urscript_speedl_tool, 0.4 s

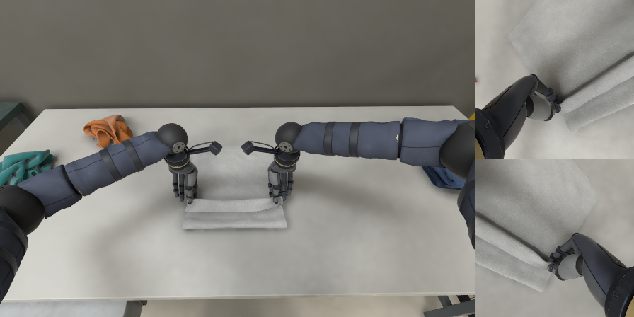R 112 581 365, 1 82 -57, -1 57 82, 0, tips 15 36 125, 22 51 126, 1 51 126, -12 47 122, -27 49 109. L -140 582 361, 1 82 -58, 1 -58 -82, 0, tips 13 -39 124, 22 -50 126, 8 -51 126, -13 -47 121, -27 -49 110. Base. Head 0 48. Camera 1416, 0 74 67, 100 0 0

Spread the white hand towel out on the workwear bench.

speedl(in_tool([0.003, 0.009, -0.004, -0.11, 0.02, -0.01]), a=5) # right
rq_move(255) # right
set_thumb([-0.010, -0.060, 0.037]) # right
set_index([0.006, 0.062, 0.029]) # right
set_middle([-0.004, 0.036, 0.013]) # right
set_ring([-0.003, 0.024, 0.005]) # right
set_little([-0.007, 0.024, 0.004]) # right
speedl(in_tool([0.000, -0.009, -0.007, 0.11, 0.01, -0.02]), a=5) # left
rq_move(255) # left
set_thumb([-0.008, 0.062, 0.037]) # left
set_index([0.005, -0.055, 0.023]) # left
set_middle([-0.001, -0.038, 0.012]) # left
set_ring([0.000, -0.022, 0.002]) # left
set_little([-0.005, -0.025, 0.003]) # left
set_base([0.000, 0.000, 0.000])
set_head([0.00, 0.00])
